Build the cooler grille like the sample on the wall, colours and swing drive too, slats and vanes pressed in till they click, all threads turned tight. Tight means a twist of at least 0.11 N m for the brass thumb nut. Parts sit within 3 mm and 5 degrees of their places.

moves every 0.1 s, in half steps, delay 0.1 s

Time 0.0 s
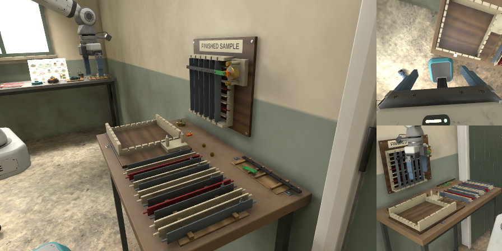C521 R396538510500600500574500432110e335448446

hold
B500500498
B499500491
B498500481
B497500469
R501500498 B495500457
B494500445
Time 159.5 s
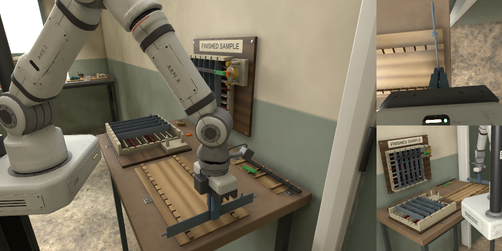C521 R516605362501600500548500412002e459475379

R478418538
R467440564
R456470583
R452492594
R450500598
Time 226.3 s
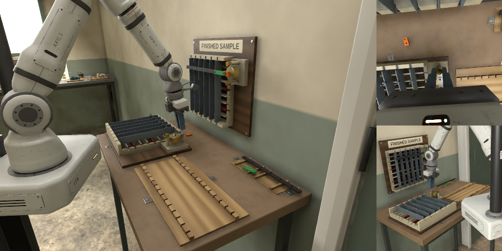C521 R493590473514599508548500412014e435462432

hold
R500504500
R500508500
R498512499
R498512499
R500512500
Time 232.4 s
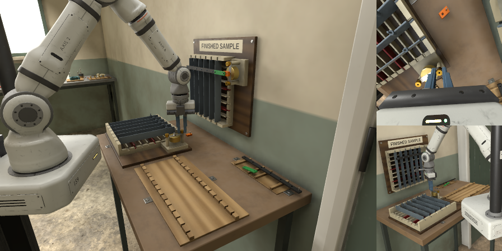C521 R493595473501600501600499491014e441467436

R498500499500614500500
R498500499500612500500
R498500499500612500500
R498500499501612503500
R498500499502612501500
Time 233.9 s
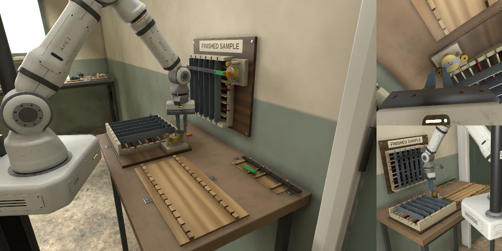C521 R493595473500600500400500508014e441467436

R500498500500586500500
R500498500500558500500
R500498500500530500500
R500498500500510500500
hold
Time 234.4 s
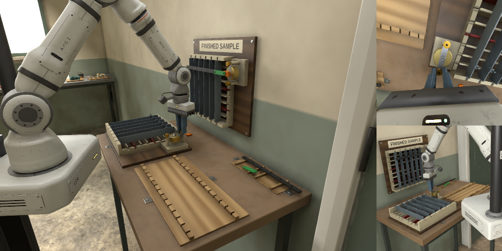C521 R493595473500600500427500569014e441467436

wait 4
R500496500
hold
hold
R500496500500500500509
R500496500500494500500
R500496500500466500500
R498498499500432500500
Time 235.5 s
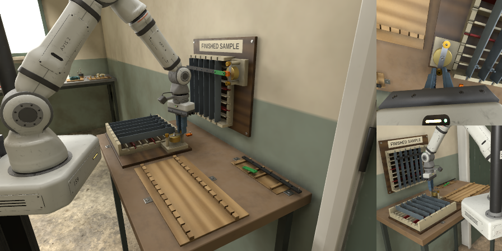C521 R493595473500600500426500568017e441467436

R498500499500406500500
R500500500500394500500
R500500500500388500500
R500500500500388500500
R500500500500388500500
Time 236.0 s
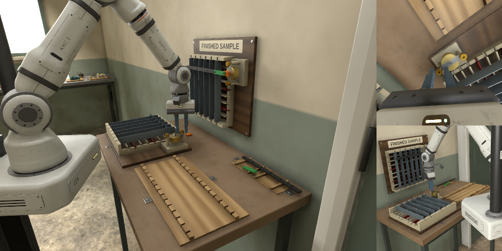C521 R493594473500600500400500491023e441467436

R500500500500388500500
R498500499500386500500
R498500499500386500500
R500498500500388500500
R500500500500388500500
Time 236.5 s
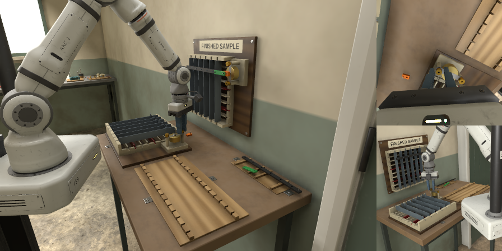C521 R493594473500600500468500405023e441467436

R500500500500388500500
R500500500500388500500
R500498500500386500500
R500500500500386500500
R500500500500388500500
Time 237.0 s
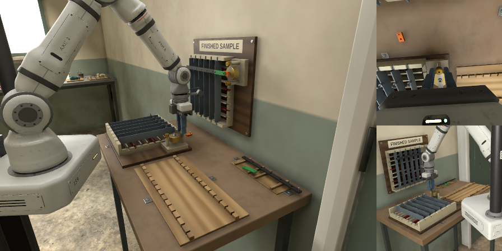C521 R493594473500600501557500418023e441467435

R500500500500388500500
R500498500500388500500
R500500500500388500500
R500500500500386500500
R500500500501386498500
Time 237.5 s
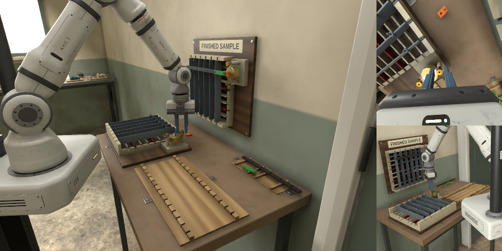C521 R493594473500600501600500508023e441467436

R500500500501388498500
R498500499500388500500
R500498500498388499500
R500498500500386500500
R500500500500386500500
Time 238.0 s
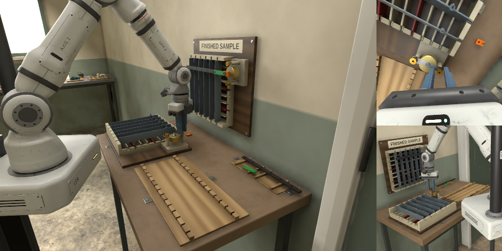C521 R493594473500600500543500590023e441467436

R500500500500392500500
R500500500500416500500
R498500499500442500500
R500500500500470500500
hold
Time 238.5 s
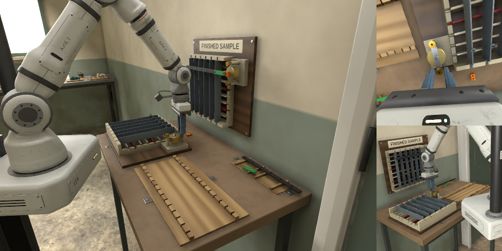C521 R493594473500600500458500591023e441467436

hold
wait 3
R498500499
hold
hold
R500500500
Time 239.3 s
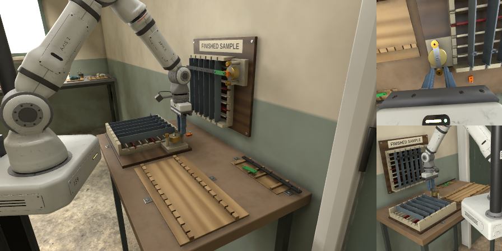C521 R493595473500600500457500590023e441467436

hold
R500500500500500500489
hold
R500500500500506500500
R500500500500534500500
R500500500500568500500
R500500500500594500497
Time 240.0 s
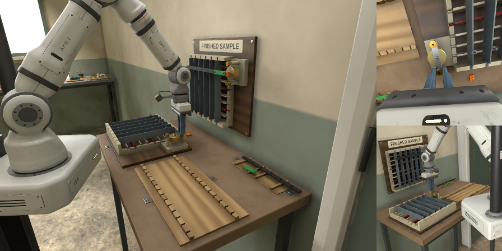C521 R493595473500600500467500594015e441467436

R500500500500606500500
R500500500500612500500
R501500498500612500500
R501500498500612500500
R499500497500612500500
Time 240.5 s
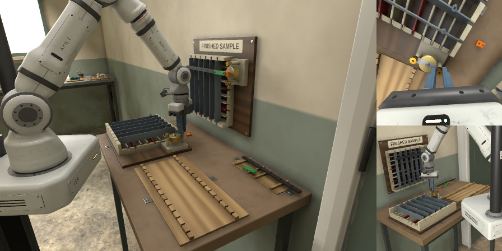C521 R493595473500600500558500581015e441467436

R499500497500612500500
R499500497500614500500
R499500497500614500500
R499500497499612502500
R499500497499612502500
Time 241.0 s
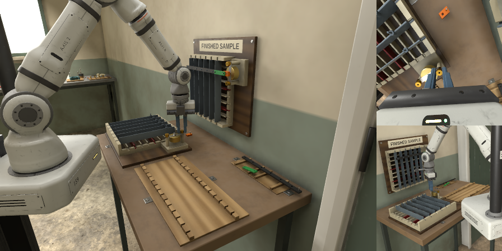C521 R493595473500600501600500491015e441467436

R498500496499612502500
R497498498500612500500
R497498498500612500500
R497498498499612502500
R497498498499614502500
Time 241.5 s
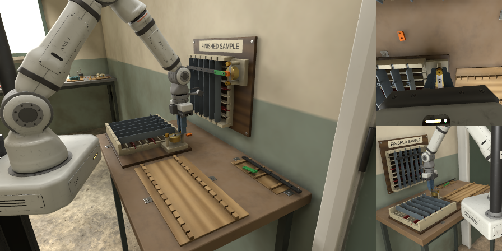C521 R493595473501600501533501406015e441467436

R498498499499614502500
R498498499500612500500
R500498500500612500500
R498498499500612500500
R499500497500612500500
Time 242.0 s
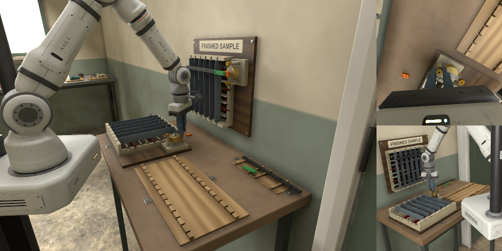C521 R493595473500600500435500424015e441467436

R499500497500612500500
R499500497500614500500
R499500497500614500500
R499500497500612500500
R499500497500608500500
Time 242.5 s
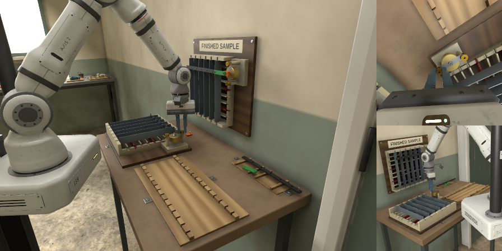C521 R493595473500600500400500508015e441467436

R498500499500586500500
R497498498500558500500
R497498498500530500500
hold
hold
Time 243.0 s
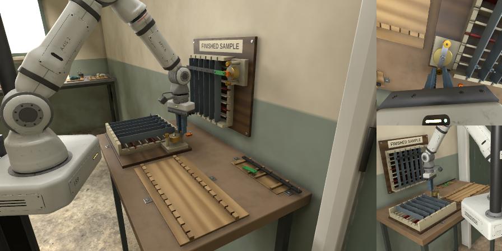C521 R493595473501600501427500568015e441467436

R498498499500500500500
hold
hold
hold
R500500500500500500500
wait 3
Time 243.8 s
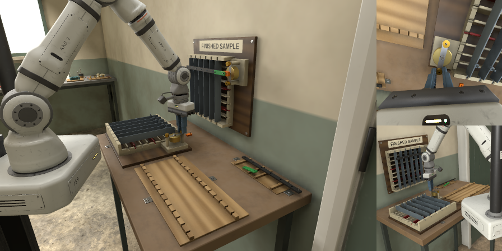C521 R493595473501600501428500569015e441467436

R498500499500500500508
R498500499500498500500
R498498499499492502500
R498498499499462502500
R500500500500430500500
R500500500500408500500
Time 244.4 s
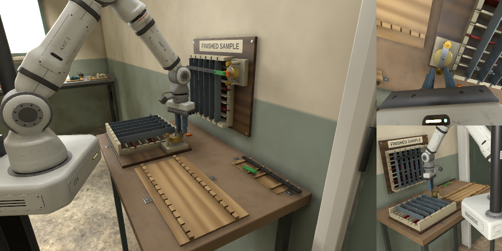C521 R493594473500600500420500560023e441467436

R500500500500396500500
R500500500500388500500
R500500500500386500500
R500498500500388500500
R500500500500388500500
